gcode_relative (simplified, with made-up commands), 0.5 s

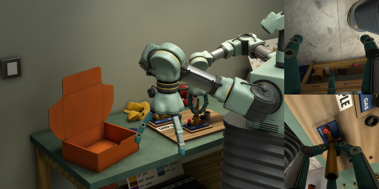R 464 -211 97, -1 0 -100, 23 -97 0, 14, tips 0 -15 146, 13 7 147, -13 8 146. L 183 581 334, 0 0 -100, 0 -100 0, 142, tips 0 82 147, 71 -41 147, -71 -41 147. Base. Camera -419 1669 913, 50 -80 -33, -85 -53 0

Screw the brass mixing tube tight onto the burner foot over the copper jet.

T1 G91 G1 X-0.7 Y-0.1 Z-1.0 A0.0 B-0.5 C-60.7 S0.1
T1 M100 (index) -0.6 1.1 -0.4
